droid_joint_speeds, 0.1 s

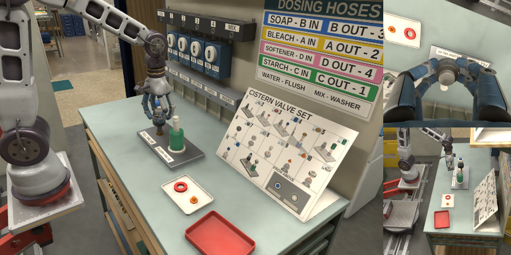R joints 10 5 118 0 57 -118, 700 -70 204, 0 0 -100, -32 95 0, 32, tips 19 -24 146, 18 24 146, -18 25 146, -18 -26 146. Torso joints 386. Camera 350 -830 621, 47 73 -49, 84 -54 0

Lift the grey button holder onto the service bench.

[0.08, -0.04, 0.54, -0.09, -0.46, 1.98, 0.86, 0.000, 0.000, 0.000, 0.000, 0.000, 0.000, 0.000, 0.000, 0.000, 0.000, 0.000, 0.000, 0.000]
